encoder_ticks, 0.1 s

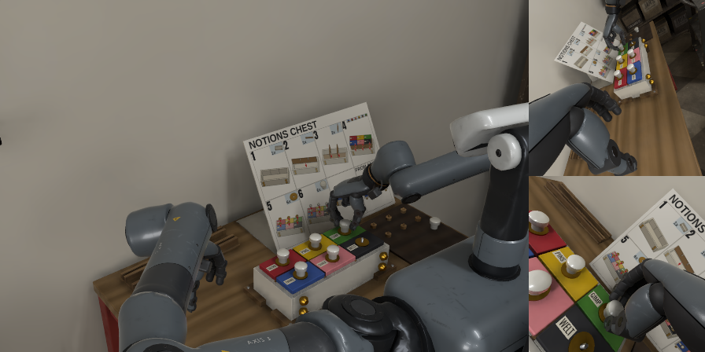R joints 92 84 -105 125 59 -38 56, 568 -186 118, -1 -1 -100, 93 37 -1, 21, tips 16 27 124, 25 65 124, 6 65 125, -13 42 57. L joints 90 116 -83 136 125 -50 -28, 438 260 209, 1 0 -100, -52 85 0, 66, tips 17 -6 124, 27 -88 125, 6 -88 125, -13 -40 67. Torso joints 591. Base. Camera -333 623 936, 73 -47 -50, -54 -84 0
3099,3004,852,3476,2722,1613,2689,21,16,27,124,25,65,124,6,65,125,-13,42,57,3072,3371,1106,3596,3472,1474,1729,66,17,-6,124,27,-88,125,6,-88,125,-13,-40,67,591,0,0,2048

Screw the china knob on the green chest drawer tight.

3069,2960,887,3498,2598,1417,3029,7,18,35,122,25,61,124,6,62,123,-13,42,57,3072,3371,1106,3596,3472,1475,1729,66,17,-6,124,28,-88,125,6,-88,125,-13,-40,67,591,0,0,2048
